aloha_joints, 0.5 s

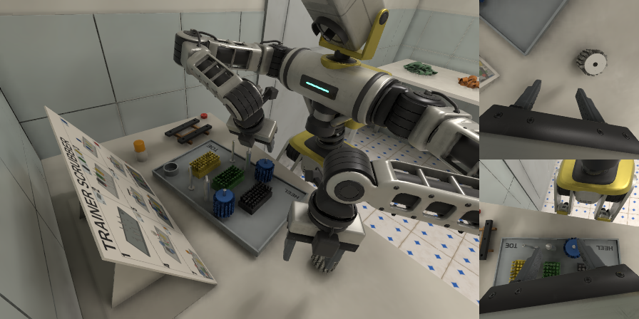R joints 100 12 -96 100 -50 102 -118, 271 -34 144, -52 -25 -82, -44 90 0, 68. L joints 94 63 -92 117 -88 91 -84, 391 260 97, 1 0 -100, -68 73 -1, 68. Torso joints 356. Base. Camera 665 355 511, -51 -60 -61, -79 61 7
[1.643, 1.105, -1.600, 2.035, -1.531, 1.581, -1.463, 0.62, 1.742, 0.217, -1.675, 1.738, -0.877, 1.780, -2.057, 0.61, 0.356, 0.000, 0.000, 0.000]

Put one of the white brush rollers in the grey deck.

[1.607, 1.312, -1.602, 2.347, -1.560, 1.563, -1.357, 0.62, 1.786, 0.692, -1.696, 1.915, -1.188, 1.703, -2.229, 0.61, 0.357, 0.000, 0.000, 0.000]
